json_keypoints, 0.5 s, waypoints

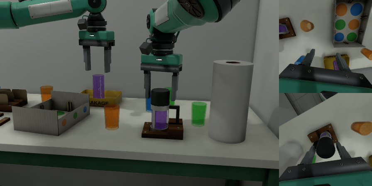R 561 7 116, 0 0 -100, -48 88 0, 67. L 492 238 173, 1 0 -100, -38 92 0, 67. Base. Camera -6 -561 326, 63 74 -25, 76 -65 1
{"right": {"points": [560.4, 7.1, 236.3, 581.4, -31.7, 116.4, 539.6, 45.1, 116.1]}, "left": {"points": [490.8, 238.3, 292.7, 475.2, 278.4, 172.6, 508.2, 198.0, 172.8]}, "base": [0.0, 0.0, 0.000]}

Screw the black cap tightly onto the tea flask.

{"right": {"points": [561.1, 6.7, 236.4, 596.8, -9.2, 116.2, 523.7, 22.1, 116.6]}, "left": {"points": [490.9, 238.3, 292.5, 475.2, 278.4, 172.4, 508.3, 198.0, 172.6]}, "base": [0.0, -0.2, 0.000]}
